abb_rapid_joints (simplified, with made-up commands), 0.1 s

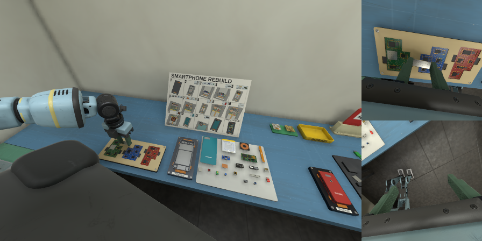R joints 21 117 14 124 120 -86 36, 335 -383 1142, 0 -1 -100, 0 -100 1, 110. L joints 105 86 -103 116 81 -74 42, 365 454 887, 1 0 -100, 19 -98 0, 38. Torso joints 458. Base. Head 29 43. Camera 154 41 1380, 64 35 -68, 48 -88 0
T_ROB_R: MoveAbsJ [21.2,117.2,13.8,124.4,120.3,-86.3,36.4], v10, fine, tool0;
T_ROB_R: g_MoveTo 110.0;
T_ROB_L: MoveAbsJ [104.8,86.0,-102.8,116.4,81.2,-73.6,42.5], v10, fine, tool0;
T_ROB_L: g_MoveTo 37.6;
Set_torso [458.2];
Set_base [0.0,0.0,0.0];
Set_head [28.6,43.0];

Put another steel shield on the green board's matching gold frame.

T_ROB_R: MoveAbsJ [21.3,117.0,13.6,124.2,120.2,-86.3,36.2], v200, fine, tool0;
T_ROB_L: MoveAbsJ [104.8,85.8,-102.8,116.4,81.2,-73.8,42.7], v300, fine, tool0;
T_ROB_L: g_MoveTo 34.2;
Set_base [-10.2,16.9,2.6];
